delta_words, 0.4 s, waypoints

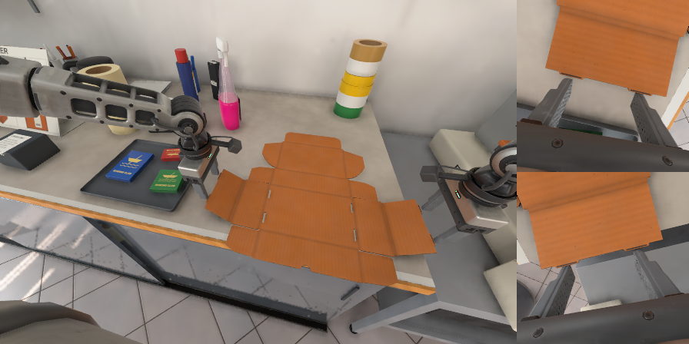R 401 401 231, 2 100 7, 22 -8 97, 72. L -132 402 352, 2 100 8, -22 8 -97, 72. Base. Head 14 46. Camera 459, 0 72 70, 100 0 0

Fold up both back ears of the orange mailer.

R right 32 down 11 away 51 tipnear 3 tipleft 1 close 36 L left 6 down 10 away 61 tipnear 3 close 37 B500500500
